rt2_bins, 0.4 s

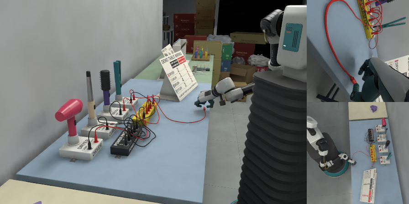R 221 -422 817, -24 -51 -83, 90 -44 0, 15, tips 18 26 106, 18 68 108, 7 43 74, -10 41 66, -21 39 59. Base. Camera 930 880 1379, -27 -90 -34, -96 29 0

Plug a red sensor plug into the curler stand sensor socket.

0 128 128 125 129 128 131 217 128 128 128 128 128 128 128 128 128 128 128 128 128 128 128 128 128 128
